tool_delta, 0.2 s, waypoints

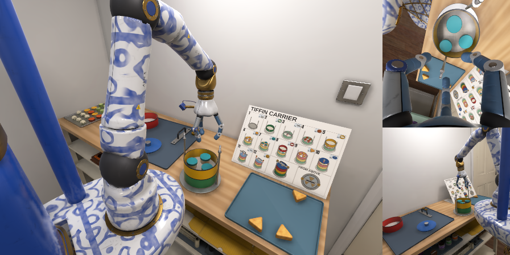R 57 404 645, 2 99 -15, 68 9 73, 64, tips 0 -40 146, 35 20 146, -35 20 147. Base. Camera 648, 0 50 87, 100 0 0

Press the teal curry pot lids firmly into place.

R494497504500495468501t500499501i500500500m500500500 B500500500
